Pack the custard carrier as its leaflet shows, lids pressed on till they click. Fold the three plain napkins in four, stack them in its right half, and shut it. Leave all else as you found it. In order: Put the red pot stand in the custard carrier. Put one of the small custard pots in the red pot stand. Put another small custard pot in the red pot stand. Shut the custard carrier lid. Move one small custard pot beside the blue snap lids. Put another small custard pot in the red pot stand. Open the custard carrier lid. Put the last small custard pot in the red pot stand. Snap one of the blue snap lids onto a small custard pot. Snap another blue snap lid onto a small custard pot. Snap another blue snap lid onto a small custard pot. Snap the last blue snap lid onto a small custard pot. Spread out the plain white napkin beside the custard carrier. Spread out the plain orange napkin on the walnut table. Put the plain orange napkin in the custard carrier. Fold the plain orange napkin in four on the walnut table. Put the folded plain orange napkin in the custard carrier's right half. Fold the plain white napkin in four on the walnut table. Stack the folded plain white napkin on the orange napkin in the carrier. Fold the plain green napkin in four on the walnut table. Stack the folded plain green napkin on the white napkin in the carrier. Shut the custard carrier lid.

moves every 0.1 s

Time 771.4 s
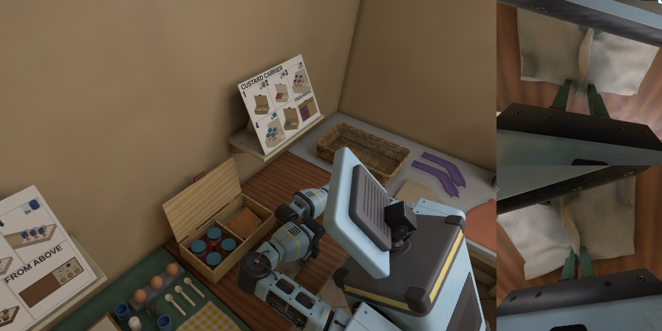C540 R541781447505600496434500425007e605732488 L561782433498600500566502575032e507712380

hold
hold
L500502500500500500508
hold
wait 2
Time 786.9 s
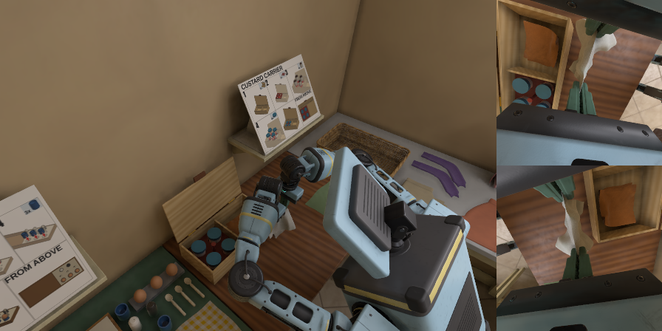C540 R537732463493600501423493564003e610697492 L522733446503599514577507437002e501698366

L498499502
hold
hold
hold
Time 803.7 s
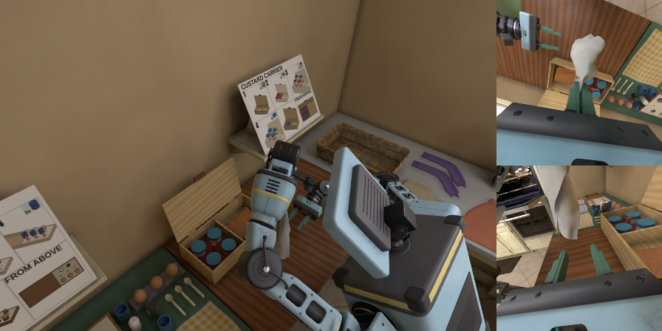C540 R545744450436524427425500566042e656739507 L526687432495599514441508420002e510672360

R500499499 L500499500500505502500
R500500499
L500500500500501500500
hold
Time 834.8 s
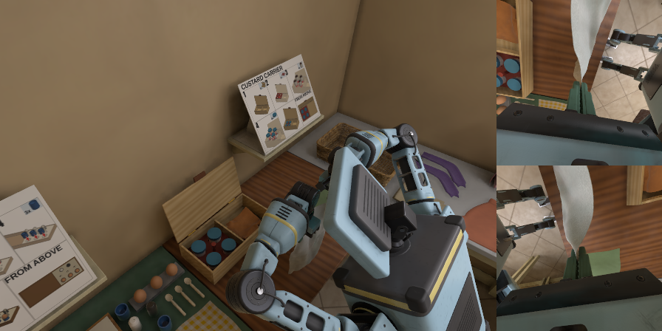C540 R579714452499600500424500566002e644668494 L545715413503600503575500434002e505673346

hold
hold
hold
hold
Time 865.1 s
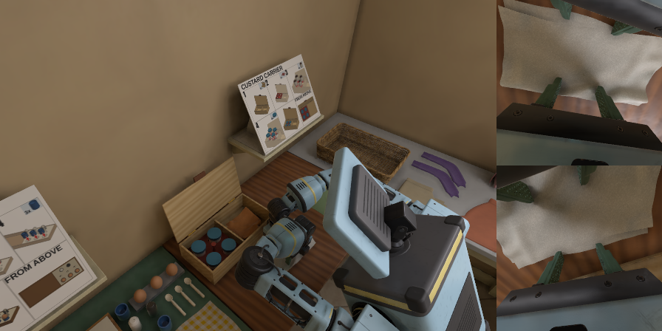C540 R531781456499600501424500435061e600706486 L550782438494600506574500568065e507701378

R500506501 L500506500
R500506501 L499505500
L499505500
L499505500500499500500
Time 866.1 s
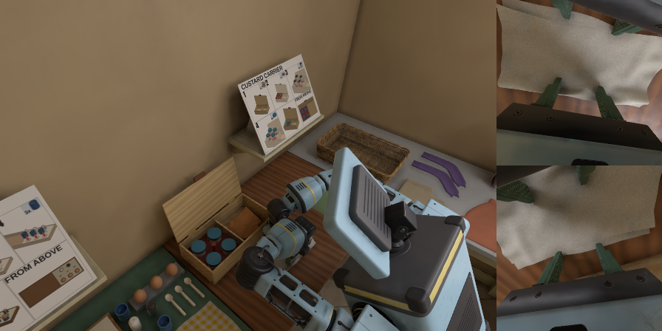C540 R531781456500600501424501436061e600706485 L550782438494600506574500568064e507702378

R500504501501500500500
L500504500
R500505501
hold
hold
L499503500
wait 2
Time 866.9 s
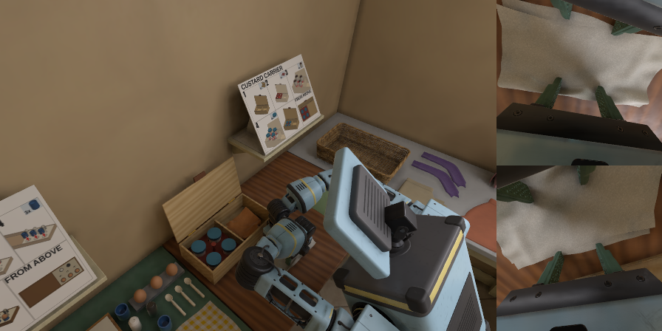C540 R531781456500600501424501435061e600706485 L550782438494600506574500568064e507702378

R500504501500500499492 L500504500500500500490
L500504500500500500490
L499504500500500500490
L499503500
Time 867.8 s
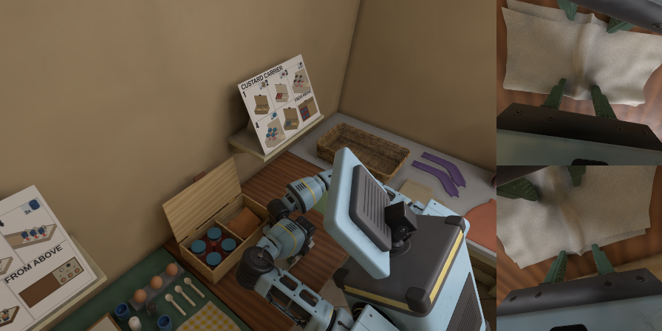C540 R531781456500600502424501435047e600706485 L550782438494600506574500568049e507702378

hold
R500505501500500500500
L500503500
R500504501500500500493 L500503500500500500492
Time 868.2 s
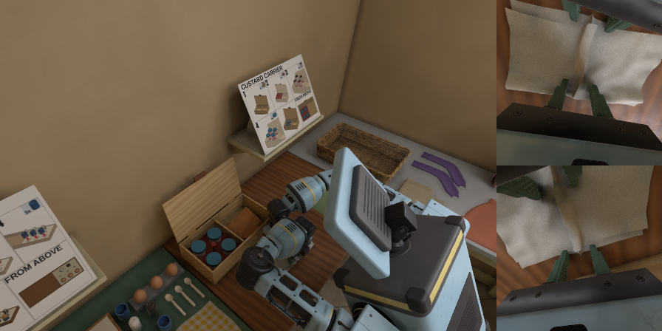C540 R531781457500600501424501435039e600706485 L550782438494600507574500568041e507702378

L499504500
hold
hold
R500505500500500500492 L499503500500500500492
hold
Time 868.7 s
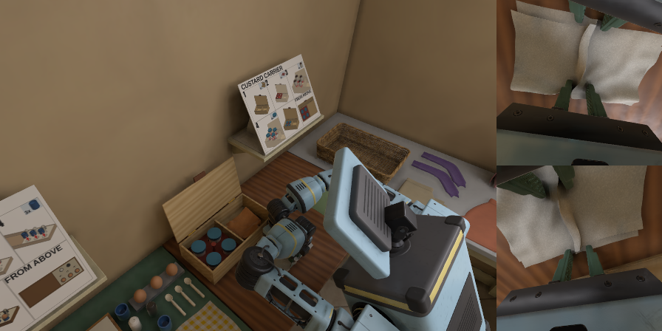C540 R531781457500600502424501435025e600706485 L550782438494600507574500568026e507702378

R500504500
L500504500
R500504500500500500493 L500504500500500500492
hold
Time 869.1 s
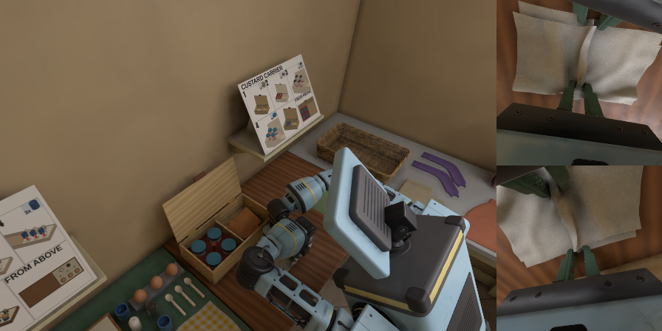C540 R531781457500600502424501435018e600706485 L551782438494600507574500568019e507702378

R500505500
L499503499
R500504500500500500492 L499503499499500500492
L499504500
L500504500500500500500
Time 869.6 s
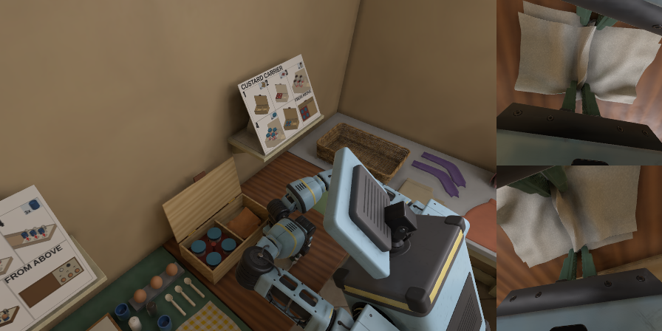C540 R531781457500600502424501435011e600706485 L550782438494600506574500568012e507702379

hold
R500505501500500500494 L499503500500500500494
R500505501500500500494 L500503500500500500494
R500504501
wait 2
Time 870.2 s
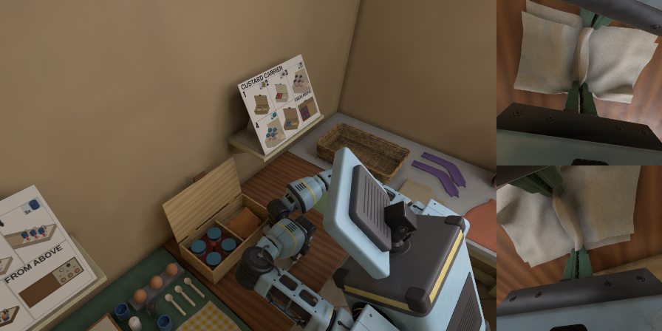C540 R531781456500600502424501435003e600706485 L550782439494600507573500568005e507702378

R500505501 L500504499499500500490
hold
R500504501
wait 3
L499504498
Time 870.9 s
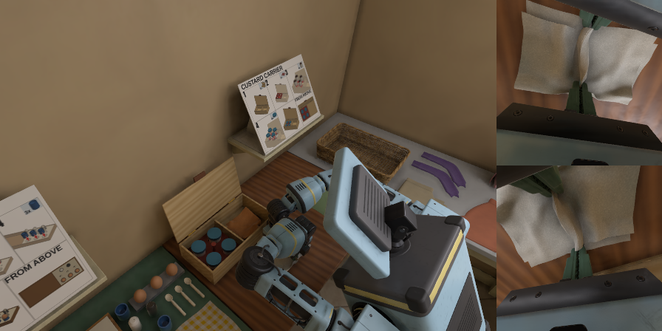C540 R531781456500600502424501435003e600706485 L550782439494600507573500568003e507702379

R500505501
hold
R500504501
hold
hold
hold
hold
R500505501
hold
R500504501
hold
hold
hold
R500505501
hold
hold
R500504501
hold
hold
hold
hold
R500505501
hold
hold
R500504501
hold
hold
hold
R500505501
hold
R500504501
hold
hold
hold
R500505501
hold
hold
R500504501
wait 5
R500503501 L499503499
R500502501 L499502500
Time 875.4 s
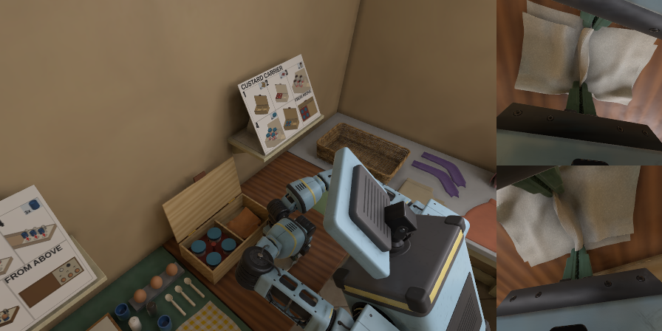C540 R531781456500600502424501435003e600706485 L550782439494600507573500568003e507702378

L499502500
R500501501
R500500501 L499501499
R500499501 L499499499
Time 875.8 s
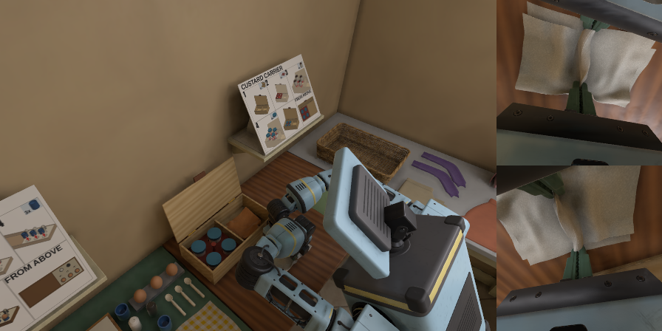C540 R531781456500600502424501435002e600706485 L550782439494600506573500568003e507702378

R499497501 L500497499
R499494500 L500494500
R500491500 L500492500
R500490500 L500490500
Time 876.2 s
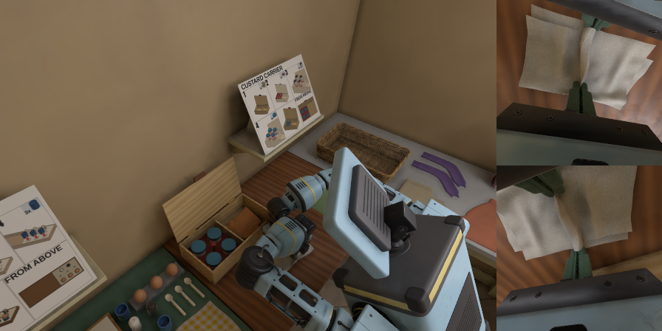C540 R531779457500600502424501435002e600705485 L550780439494600506573500568002e507701378

R500489500 L500489500
R500489500 L500489500
R500490500 L500490500
R500493500 L500493500
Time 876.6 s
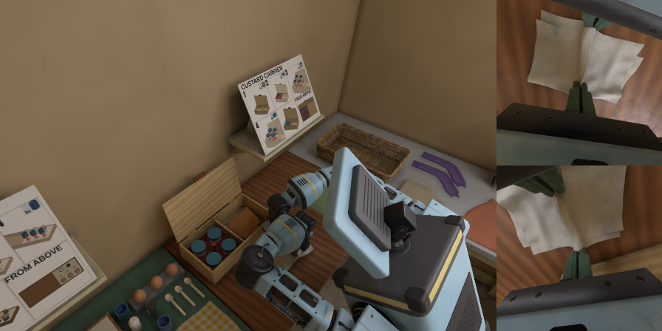C540 R531774457500600502424501435002e601703485 L550774439494600506573500568002e507698377

R500495500 L500496500
R500497500 L500497500
hold
hold
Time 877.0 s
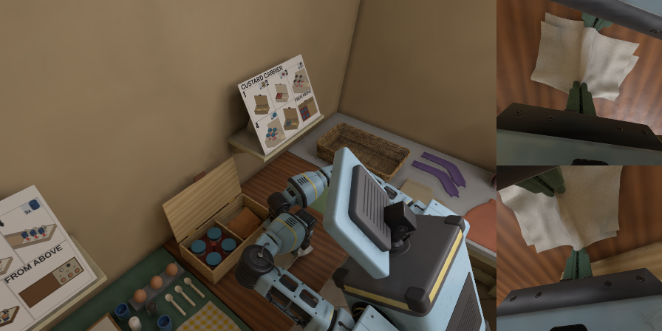C540 R531772457500600502424501435002e601702485 L550773439494600506573500568002e507698377

R500500500
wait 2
R500498500 L500498500
R500497500 L500497500
R500494500 L500494500
R500492500 L500492500
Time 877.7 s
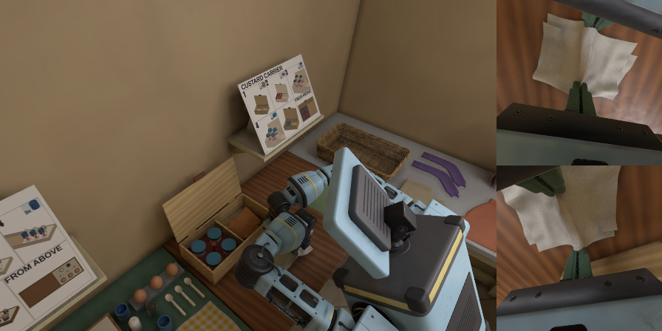C540 R531771457500600502424501435002e601701485 L550772439494600506573500568002e507697376

R500490500 L500489500e502491499
R500489500 L500488500
R500488500 L500488500
R500489500 L500489500
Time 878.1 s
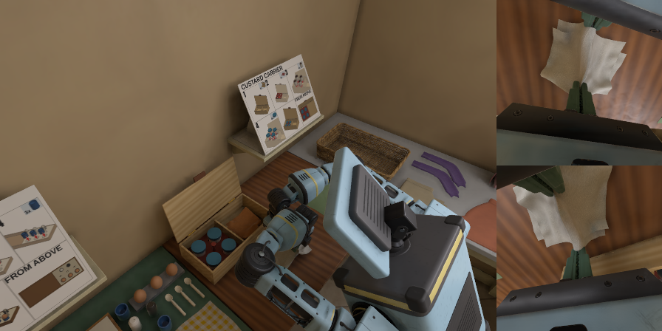C540 R531766457500600502424501435002e602699485 L550767439494600506573500568002e508694376

R500491500 L500491500
R500493500 L500493500
R500495500 L500495500
R500497500 L500497500
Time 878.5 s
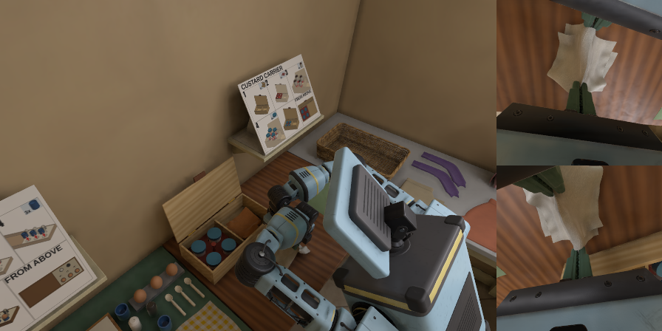C540 R531763457500600502424501435002e602697485 L550763439494600506573500568002e508692375

hold
hold
hold
R500499500 L499499500
R500497500 L499498500
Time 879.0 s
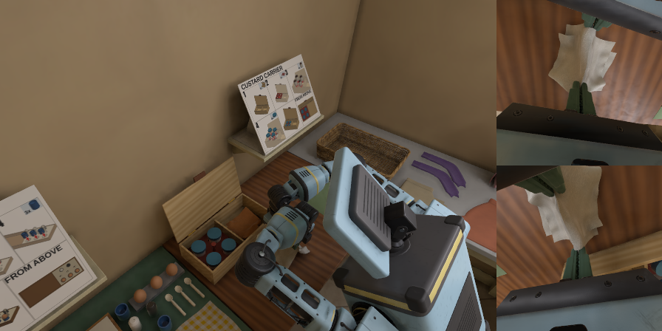C540 R531762457500600502424501435002e602697485 L550763439494600506573500568002e508692375

R500495500 L500495500500501500500
R500493500499500500500 L500493499
R501491501 L500491499500501500500
R501489501 L500490499500502499500
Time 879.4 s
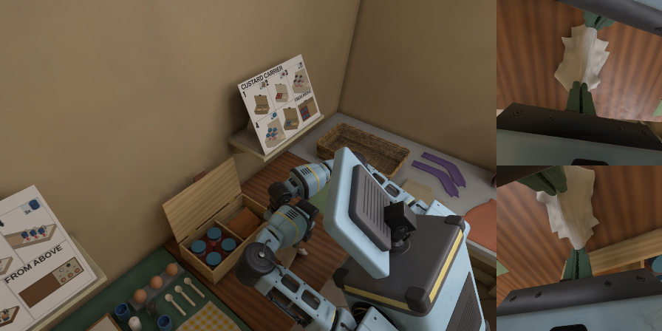C540 R531759457500600501424501435002e603696485 L550759438494600506575500567002e508691374

R501489500500501500500 L499489499500503499500
R501489500499502500500 L498490499500503500500
R502489501499504500500 L497490499500505500500
R503490502500507500500 L497490498500508500500
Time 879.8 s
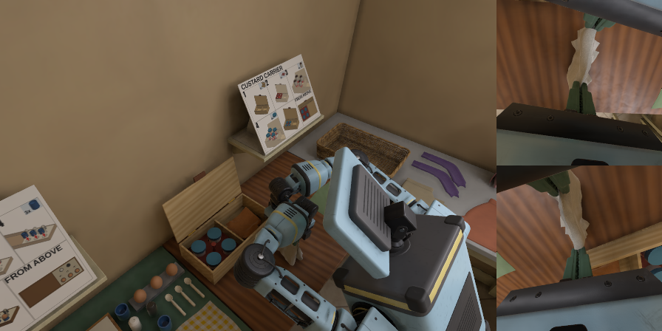C540 R532754457500600500421500439002e604693485 L549755438495600507579500561002e507689372

R503491502500510500500 L495491497500510500500e498495493
R503492502500511500500 L494492497500511501500
R504492502500512500500 L495491497501513501500
R504492503500513500500 L495492497501513500500
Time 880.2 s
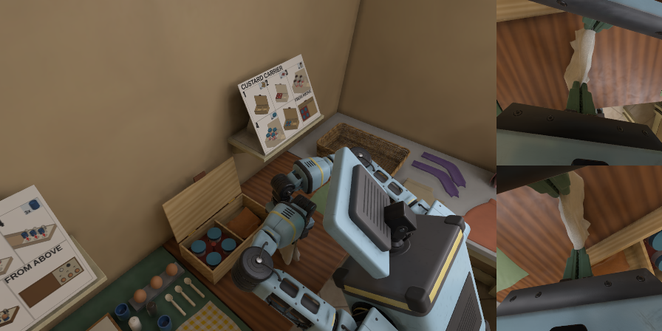C540 R533750458500600500411500454002e606691486 L546751437496600509589500546002e506688369

R504492503500514500500 L493493497500514500500
R504493502499515500500 L492493497500514501500
R505494501499515500500e506491501 L492494498500514501500
R505495501500515500500 L492495499500515501500
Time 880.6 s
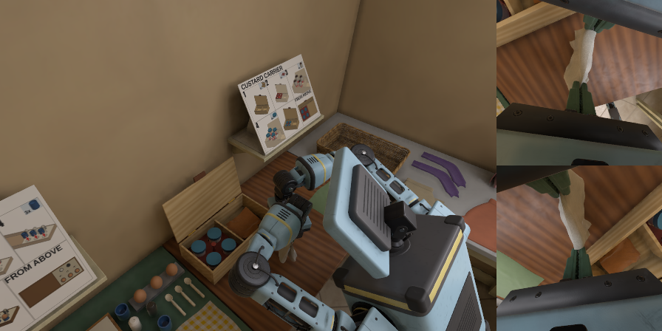C540 R535747459500600500404500472002e608688487 L543748436497599510596501528002e504688365

R504495500500515501500 L491495500500516501500
R504495500500515501500 L490496500500516501500
R504496501500516501500 L491496499500516501500
R504496501500516501500 L491496499500516501500e498499494
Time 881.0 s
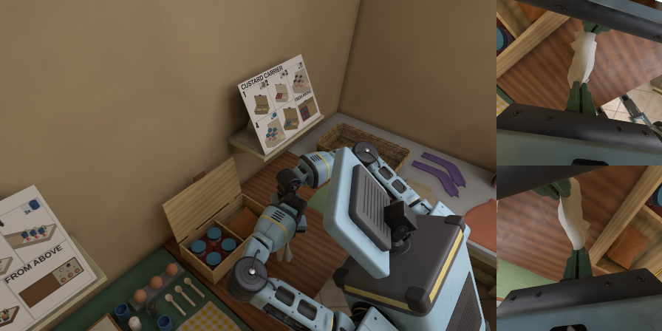C540 R537745459498600500400498499002e610685487 L539746435498599510600502501002e502690363

R504496501500516501500 L491496500500515501500
R504496500500516501500 L491496501500515501500
R503497500500515501500 L490497502500516501500
R502497500500515501500 L489498503501516502500
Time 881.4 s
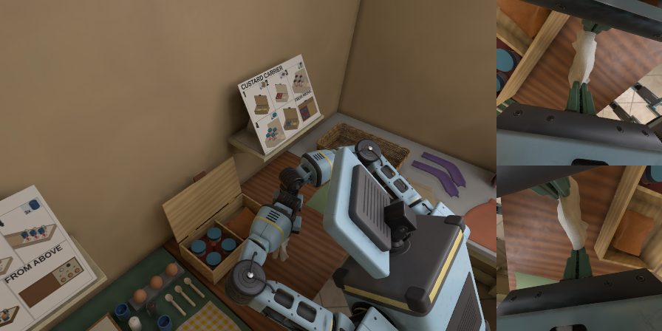C540 R539744459496600501403496523002e612682488 L535744436499599511597503477002e501691361

R502498499500515500500 L489498503501515502500
R502499499500515500500 L489498504500514501500
R501499499501515501500 L489498505500515501500
R501498500501515501500 L490499505501515501500
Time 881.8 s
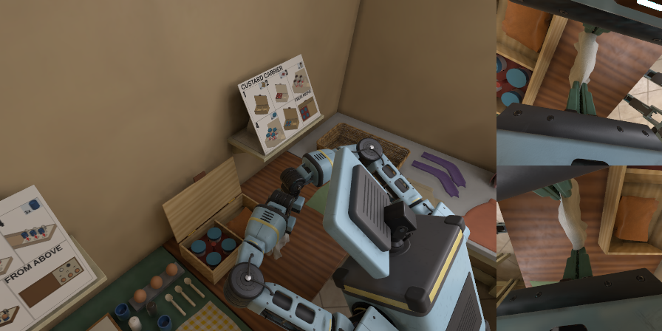C540 R539743459496600503411495545002e613680487 L530744438500599512589505455002e500693360

R501498499500514501500 L490499504501514501500
R500499498500514501500 L490499504500514501500e500500500
R500500499501512501500 L491499504500512501500
R501499500501509500500 L493499503501510501500
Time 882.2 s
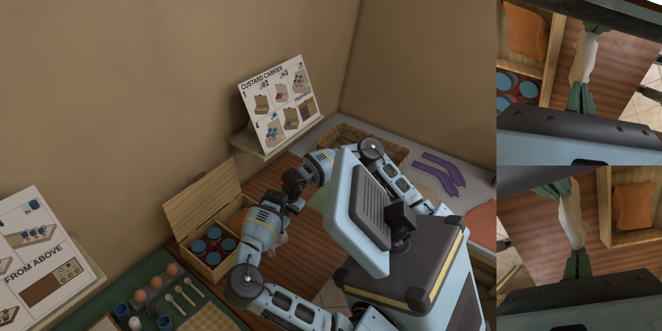C540 R540743459495600504422493562002e613678486 L526743439501599512579507439002e500694360

R501499500500507500500 L495500502500507501500
R500499499500505500500 L496500502500504500500
R500500500 L499500501500502500500
hold
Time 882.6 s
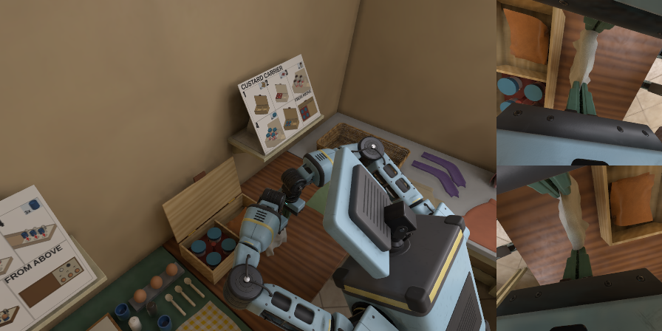C540 R540742459495600505425493566002e613678486 L524743440502599512575507434002e500695360

hold
hold
hold
hold
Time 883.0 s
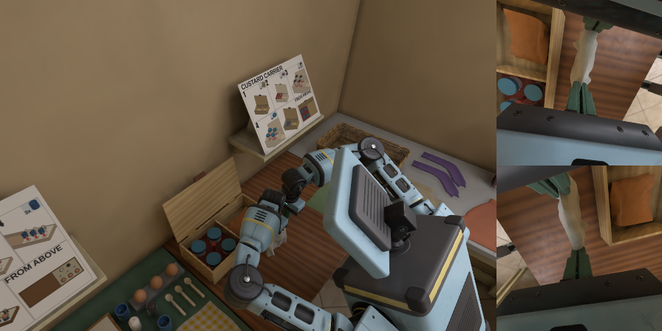C540 R540742459495600505425494566002e613678486 L524743440502599512575507434002e500694360

hold
hold
hold
hold
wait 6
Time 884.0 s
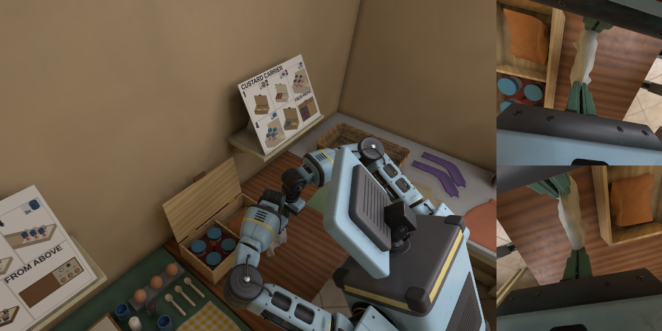C540 R540742459495600505425494566002e613678486 L524743440502599512575507434002e500694360

R499501501 L498500501
R497502502 L497501503501500500500
R495503505501500501500 L495503505
R493504507502500501500 L493504507502500500500
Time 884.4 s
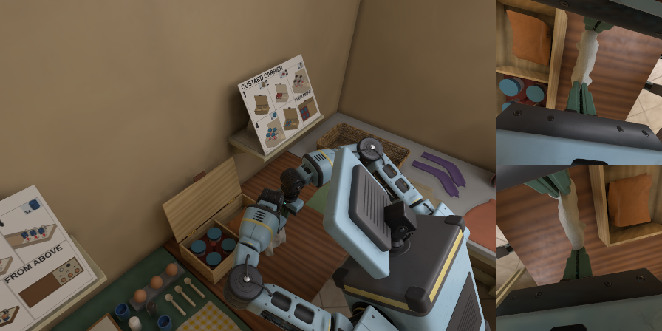C540 R538743460495600505425493566002e613678486 L523744441502599513575508434002e500695360

R491505509502500501500 L491506510502500500500
R489507511503500501500 L489507511503500501500
R488508512503500501500 L488507512503500501500
R488507512503500501500 L488507512503501501500
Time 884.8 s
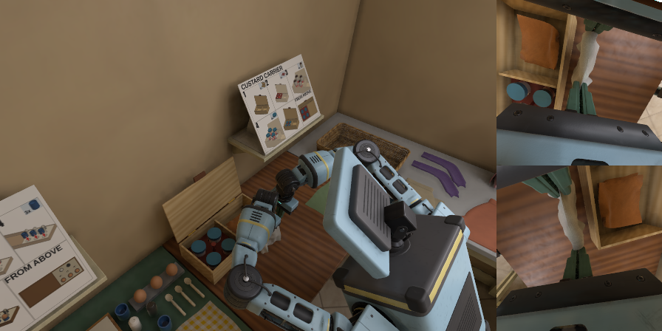C540 R533746465493599509425489566002e610680485 L518747447501598518575511434002e499698362

R488507512502500501500e493503496 L488507512503500501500
R488508512502500501500 L488507512502500501500
R488508512502500502500 L488508512502500501500
R488509512502500502500 L488509512502500502500e502504507
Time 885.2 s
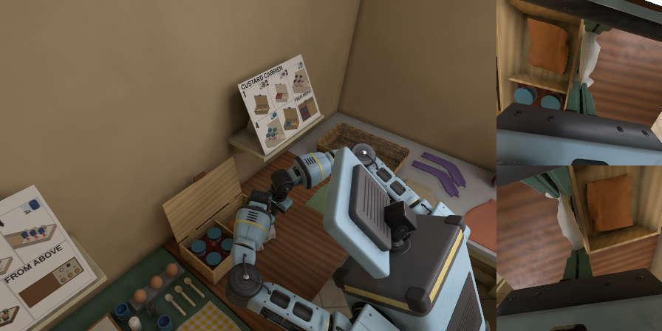C540 R528750470491599512426485565002e607683483 L513751452499598521575514435002e500701364

R488509512502500502500 L488509512502500502500e502502505
R488509511502500502500 L488508512502500502500
R488508512502500502500 L488508511502500502500
R488509511502500502500 L488509511502500502500
